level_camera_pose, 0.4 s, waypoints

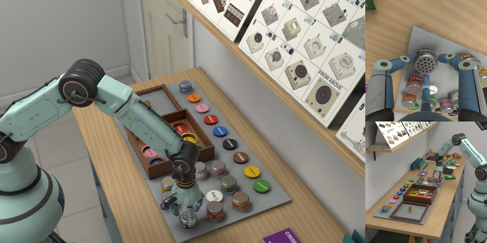R -36 1131 941, 0 100 1, -23 -1 97, 56, tips 0 -36 146, 31 18 146, -31 18 146. Base. Camera 2052, -3 62 78, 100 5 0
R491783485500600501477499597056t500500500i500500500m500500500 B500500500

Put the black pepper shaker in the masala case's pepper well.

R491783485500600501477499597043t500503500i494496500m506496500
